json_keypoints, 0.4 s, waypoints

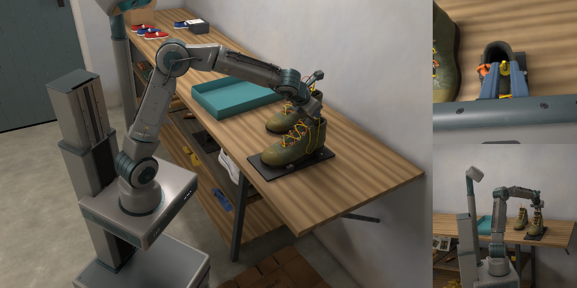R 517 445 205, 38 60 -70, 84 -54 -1, 13. Base. Camera 645 -578 820, -35 70 -62, 88 48 4
{"arm": {"points": [471.4, 372.4, 289.4, 503.1, 453.6, 205.2, 531.3, 435.4, 205.0]}, "base": [0.0, 0.0, 0.000]}

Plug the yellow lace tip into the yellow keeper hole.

{"arm": {"points": [473.5, 375.9, 296.4, 503.2, 454.0, 208.7, 531.3, 435.9, 208.4]}}
